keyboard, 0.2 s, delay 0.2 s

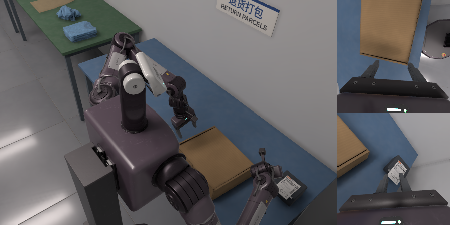R 500 1054 692, 55 74 39, 82 -55 -12, 31. L 128 1032 932, 28 96 4, -77 25 -58, 82. Base. Camera 2042, 2 70 71, 100 -4 0

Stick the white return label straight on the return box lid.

R> d5 f9 s4 q3 l6
